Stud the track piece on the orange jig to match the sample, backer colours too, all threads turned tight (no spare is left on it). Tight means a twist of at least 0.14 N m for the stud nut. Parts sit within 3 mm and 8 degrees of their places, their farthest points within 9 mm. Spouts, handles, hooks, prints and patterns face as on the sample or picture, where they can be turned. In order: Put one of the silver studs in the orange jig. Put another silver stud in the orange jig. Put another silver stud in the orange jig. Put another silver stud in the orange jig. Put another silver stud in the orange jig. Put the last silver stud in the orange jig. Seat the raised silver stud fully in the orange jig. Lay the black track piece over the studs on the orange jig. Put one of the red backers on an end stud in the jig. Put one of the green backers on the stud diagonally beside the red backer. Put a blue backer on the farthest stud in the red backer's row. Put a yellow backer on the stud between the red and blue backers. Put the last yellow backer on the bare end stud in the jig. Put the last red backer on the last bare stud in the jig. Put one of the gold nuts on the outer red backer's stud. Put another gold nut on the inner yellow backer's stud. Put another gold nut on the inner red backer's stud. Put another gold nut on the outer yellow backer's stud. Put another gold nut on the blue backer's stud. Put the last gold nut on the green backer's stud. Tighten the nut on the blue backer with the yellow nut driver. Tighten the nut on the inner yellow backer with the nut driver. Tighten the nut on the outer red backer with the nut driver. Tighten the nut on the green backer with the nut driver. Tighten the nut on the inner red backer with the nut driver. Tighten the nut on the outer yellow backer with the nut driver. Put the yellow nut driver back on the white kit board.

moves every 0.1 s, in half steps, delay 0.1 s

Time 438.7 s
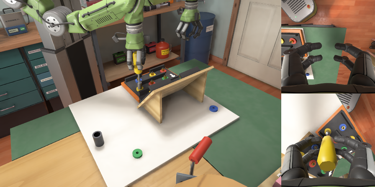C536 R486595426500600500508500600026t518479631i518521631m482521631r482479630e412547443 L552593489500600500586500551030t518523631i518477631m482478630r482523631e481542519

R497500500500386500500
R497500500500384500500
R498498501500384500500e500490500
R498498501500386500500e502500499
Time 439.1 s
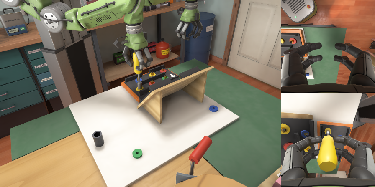C536 R486595426500600500431500572026t518479631i518521631m482521631r482479630e412544444 L552593489500600500586500551030t518523631i518477631m482478630r482523631e481542519

R498498501499386498500
R497498500500384500500e500498500
R497498500500384500500e502504499 Le502498499
R497500500500386500500
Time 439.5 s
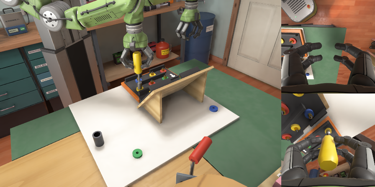C536 R486595426500600500400500497026t518479631i518521631m482521631r482479630e412543444 L552593489500600500586500551030t518523631i518477631m482478630r482523631e481542519

R498498501500386500500
R498498501500386500500
R498500501500392500500
R497500500500400500500
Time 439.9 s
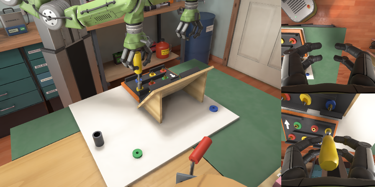C536 R486595426500600500434500425026t518479631i518521631m482521631r482479630e412541444 L552593489500600500586500551030t518523631i518477631m482478630r482523631e481542519

R497500500502420499500
R497498500500444497500
R498498501499472498500
R498498501500490500500
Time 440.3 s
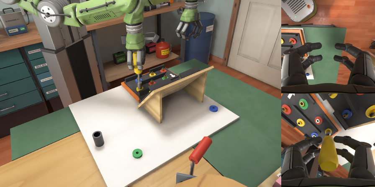C536 R486595426500600500487500401026t518479631i518521631m482521631r482479630e411538444 L552593489500600500586500551030t518523631i518477631m482478630r482523631e481542519

hold
hold
R497502500t500503500i500497500m500497500r500502500
Rt500505500i500495500m500495500r500508500
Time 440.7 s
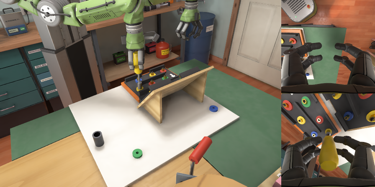C536 R486595426500600500492500400026t518479631i518521631m482521631r482479630e411538444 L552593489500600500586500551030t518523631i518477631m482478630r482523631e481542519

Rt500505500i500495500m500495500r500510500
R498500501500502500500i500495500m500495500r500505500e503510500 Le502498499
R498500501500512500500t500503500i500499500m500495500e503518500 Le502496499
R498500501500526500500t500501498i500495497m500495497r500504497
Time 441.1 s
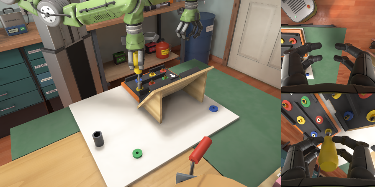C536 R486595426500600500491500400017t518484631i518517631m482516631r482486631e411539444 L552593489500600500586500551030t518523631i518477631m482478630r482523631e481542519

R497500500500546500500t500507495i500486492m500487492r500514492
R497498500500566500500t500512491i500479486m500480486r500521486
R498498501500586500500t500513491i500478485m500478485r500523485
R498498501500600500500
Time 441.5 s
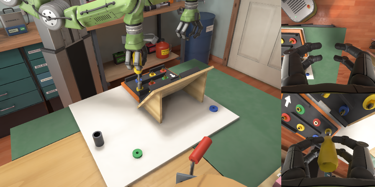C536 R486595426500600500461500408017t518484630i518516630m482515631r482485630e411542444 L552593489500600500586500551030t518523631i518477631m482478630r482523631e481541519

R498498501500606500500
R498498501500606500500
R498498501500606500500
R498498501500606500500
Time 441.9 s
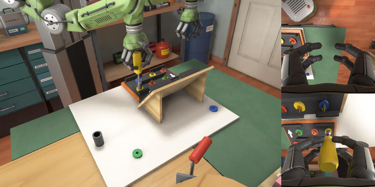C536 R486595426500600500409500459017t518484630i518516630m482515631r482485630e412546444 L552593489500600500586500551030t518523631i518477631m482478630r482523631e481541519

R497498500500606500500
R497498500500606500500
R498498501500606500500
R498498501500606500500
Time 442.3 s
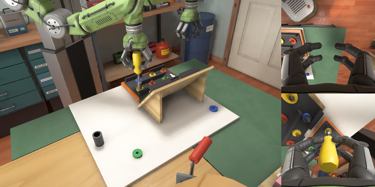C536 R486595426501600500406501534017t518484630i518516630m482515631r482485630e412550443 L552593489500600500586500551030t518523631i518477631m482478630r482523631e481541519

R498498501501606502500
R497498500501606502500
R497498500500606500500
R498498501500606500500e503506500
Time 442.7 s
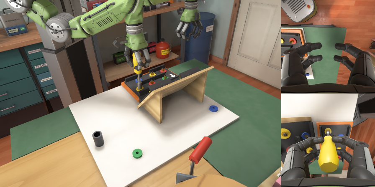C536 R486595426500600500456500590017t518484630i518516630m482515631r482485630e414554443 L552593489500600500586500551030t518523631i518477631m482478630r482523631e481541519

R498498501500606500500
R497498503500606500500e503500500
R497498503500606500500e502498499 Le502506499
R497498500503606500500e502496499
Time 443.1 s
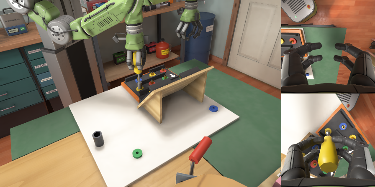C536 R486595426501600499532500595017t518484630i518516630m482515631r482485630e414556443 L552593489500600500586500551030t518523631i518477631m482478630r482523631e481541519

R497498500503606500500e504498499
R498498501500606500500e501498502
R498498501500606500500
R497498503502606499500e503502497
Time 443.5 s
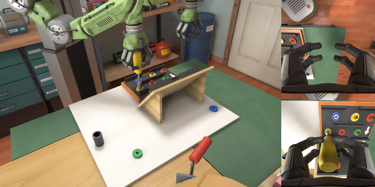C536 R486595426500600500589500546017t518484630i518516630m482515631r482485630e414555443 L552593489500600500586500551030t518523631i518477631m482478630r482523631e481542519

R498498501502606499500e503498497
R498498501500606500500t500512493i500478486r500522487e503498497
R498498501502606499500e504502499
R498498501502604499500
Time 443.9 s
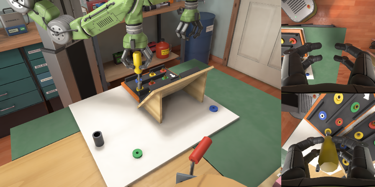C536 R486595426500600499596500471017t518484630i518516630m482515631r482485630e414556443 L552593489500600500586500551030t518523631i518477631m482478630r482523631e481541519

R497498500502596499500
R498498501500586500500
R498498501500566500500
R498498501500546500500m500479486r500521487
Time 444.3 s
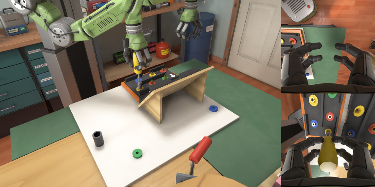C536 R486595426500600500555500416016t518484630i518516631m482515631r482485630e415558443 L552593489500600500586500551030t518523631i518477631m482478630r482523631e481541519

R497498500500524500500
Ri500479487
hold
hold
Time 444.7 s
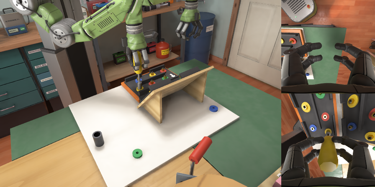C536 R486595426500600500535500406016t518484630i518516631m482515631r482485630e416559443 L552593489500600500586500551030t518523631i518477631m482478630r482523631e481541519

Rt500506496i500489494m500489493r500511494
R498496501500498500500t500499500i500499500m500499500r500501500
R498496501500496500500i500501500m500501500r500499500
R498496501502492499500t500498500i500502500m500502500r500498500
R498498501502484499500t500497500i500503500m500503500r500497500
